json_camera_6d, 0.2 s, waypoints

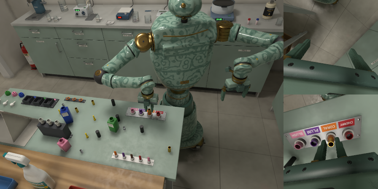R 45 91 1197, 9 72 69, 97 10 -23, 25. L 504 12 1103, 9 72 69, 99 -15 2, 110. Base. Camera 952, -9 -72 -69
{"right": {"position": [0.045, 0.091, 1.197], "rotation": [0.231, -0.691, 0.685, 0.969, 0.097, -0.229], "gripper": 0.025}, "left": {"position": [0.504, 0.012, 1.103], "rotation": [-0.122, -0.682, 0.721, 0.988, -0.153, 0.023], "gripper": 0.110}, "base": [0.000, 0.000, 0.000]}

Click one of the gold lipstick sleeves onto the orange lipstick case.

{"right": {"position": [0.043, 0.083, 1.188], "rotation": [0.231, -0.691, 0.685, 0.969, 0.097, -0.229], "gripper": 0.025}, "left": {"position": [0.504, 0.012, 1.103], "rotation": [-0.122, -0.682, 0.721, 0.988, -0.153, 0.023], "gripper": 0.110}, "base": [0.000, 0.000, 0.000]}
